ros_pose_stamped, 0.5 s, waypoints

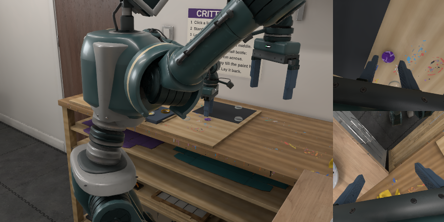R 325 -261 302, 0 0 -100, 0 100 0, 110. L 470 236 50, -1 0 -100, -76 -64 0, 44. Base. Camera -229 -824 500, 40 85 -34, 91 -42 2
right_pose: {position: {x: 0.3246, y: -0.2609, z: 0.3020}, orientation: {x: 0.000, y: 1.000, z: 0.000, w: 0.000}}
right_gripper: {position: 0.1100}
left_pose: {position: {x: 0.4701, y: 0.2361, z: 0.0499}, orientation: {x: -0.907, y: 0.422, z: 0.004, w: 0.000}}
left_gripper: {position: 0.0439}
base: {forward: 0.0000, left: 0.0000, turn_left: 0.000}

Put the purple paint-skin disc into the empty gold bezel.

right_pose: {position: {x: 0.3246, y: -0.2607, z: 0.3020}, orientation: {x: 0.000, y: 1.000, z: 0.000, w: 0.000}}
left_pose: {position: {x: 0.4710, y: 0.2368, z: 0.0240}, orientation: {x: -0.906, y: 0.424, z: 0.001, w: -0.002}}
base: {forward: -0.0001, left: 0.0001, turn_left: 0.000}
